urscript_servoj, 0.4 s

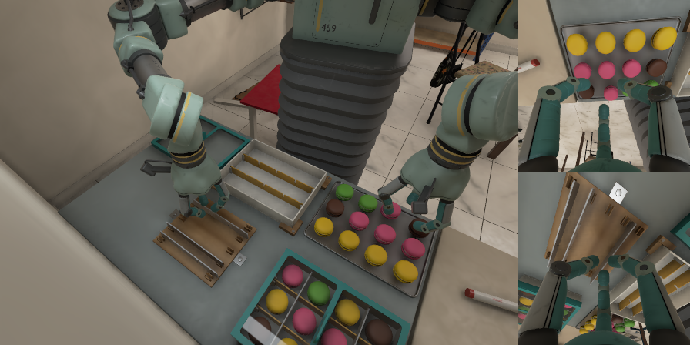R joints 84 31 -94 86 -124 97 36, 557 -164 78, 2 3 -100, -98 18 -1, 17, tips 0 -17 147, 14 8 146, -14 9 146. L joints 87 49 -92 118 -127 105 -39, 436 222 119, 0 0 -100, 25 -97 0, 47, tips 0 32 147, 27 -16 147, -28 -16 147. Torso joints 464. Base. Camera 801 77 553, -60 -28 -75, -40 92 -2
servoj([1.4662, 0.5454, -1.6320, 1.5004, -2.1673, 1.6951, 0.6318]) # right
rq_move(225) # right
set_thumb([0.000, -0.017, 0.147]) # right
set_index([0.014, 0.008, 0.146]) # right
set_middle([-0.014, 0.009, 0.146]) # right
servoj([1.5184, 0.8501, -1.6098, 2.0555, -2.2196, 1.8320, -0.6829]) # left
rq_move(170) # left
set_thumb([0.000, 0.032, 0.147]) # left
set_index([0.027, -0.016, 0.147]) # left
set_middle([-0.028, -0.016, 0.147]) # left
set_torso([0.464])
set_base([0.000, 0.000, 0.0000])

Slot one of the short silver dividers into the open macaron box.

servoj([1.4727, 0.3271, -1.6662, 0.9442, -2.0871, 1.6878, 0.3107]) # right
rq_move(224) # right
set_thumb([0.000, -0.017, 0.146]) # right
servoj([1.5187, 0.8507, -1.6093, 2.0578, -2.2197, 1.8324, -0.6813]) # left
set_index([0.028, -0.016, 0.147]) # left
set_base([0.000, 0.000, -0.0003])
